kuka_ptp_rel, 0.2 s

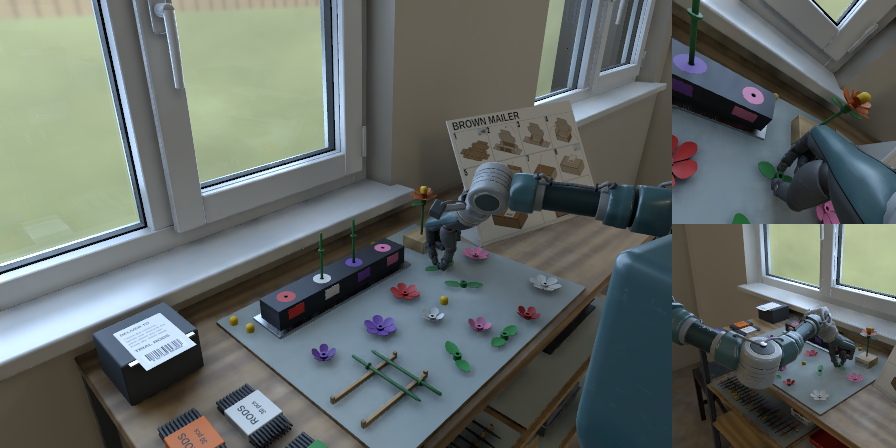R joints 65 47 -70 88 49 -62 44, 656 -203 823, 0 1 -100, 100 1 0, 2, tips 15 34 124, 16 58 125, 7 44 69, -10 41 61, -22 40 56. Torso joints 619. Base. Camera -43 375 1329, 82 -40 -42, -45 -89 -3

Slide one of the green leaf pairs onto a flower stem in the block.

PTP_REL {A1 0.82, A2 0.00, A3 0.32, A4 0.54, A5 0.47, A6 -1.13, A7 -0.36}
GRIP(0.0)
